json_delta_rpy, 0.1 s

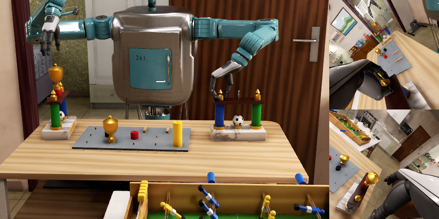R 462 -328 316, 0 0 -100, 100 0 0, 96, tips 15 -12 123, 21 106 124, 4 106 125. L 508 351 165, 1 0 -100, -35 94 -1, 12, tips 21 -33 124, 25 -64 126, 5 -57 123. Base. Camera 2275 473 617, -94 -18 -27, -19 98 -1

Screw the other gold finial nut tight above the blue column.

{"left": {"position": {"x": -0.1, "y": 0.5, "z": 0.0}, "rotation": {"roll": 0.1, "pitch": 0.0, "yaw": -4.9}, "grip": 0.00, "index": {"index_x": -0.1, "index_y": 1.2, "index_z": -0.4}}}
